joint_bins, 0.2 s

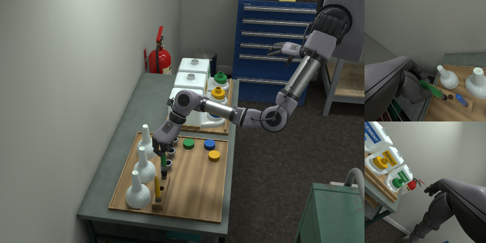R joints -47 33 135 137 30 -135, 309 -300 235, 56 -32 -77, 83 26 49, 96, tips 15 -12 123, 26 105 124, 5 106 125, -16 106 122, -40 102 103. L joints 10 39 83 3 -79 68, 468 626 261, 1 1 -100, -34 -94 -2, 11, tips 15 -32 124, 22 -59 126, 5 -56 125, -12 -41 57, -27 -39 53. Torso joints 695. Base. Camera -104 1465 1234, 39 -67 -63, -87 -49 -1

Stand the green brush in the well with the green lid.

128 128 128 128 128 128 255 128 128 128 128 128 128 128 128 128 128 128 128 128 128 128 117 145 161 142 105 136 0 128 128 128 128 128 128 128 128 128 128 128 128 128 128 127 128 128 128 128
